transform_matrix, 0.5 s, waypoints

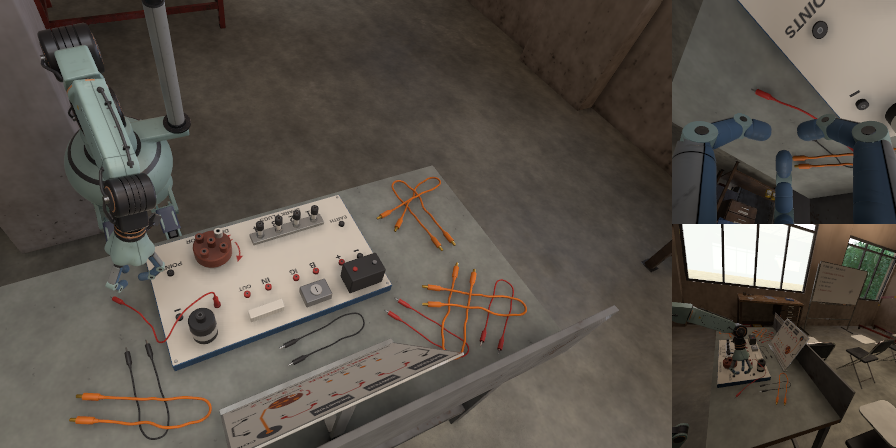R 524 -10 122, 8 -25 -97, 95 30 0, 30, tips 0 -23 132, 20 12 132, -20 11 132. Base. Camera 1153 115 1047, -52 32 -79, 40 91 10
matrix: -0.289 0.954 0.076 0.524 0.922 0.299 -0.247 -0.010 -0.258 -0.001 -0.966 0.122; gripper: 0.030; thumb: 0.000 -0.023 0.132; index: 0.020 0.012 0.132; middle: -0.020 0.011 0.132
base: 0.000 0.000 0.000

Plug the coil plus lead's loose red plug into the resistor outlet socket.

matrix: 0.355 0.934 0.031 0.516 0.927 -0.348 -0.139 -0.035 -0.119 0.078 -0.990 0.090; thumb: 0.000 -0.024 0.132; index: 0.020 0.011 0.133; middle: -0.020 0.012 0.132
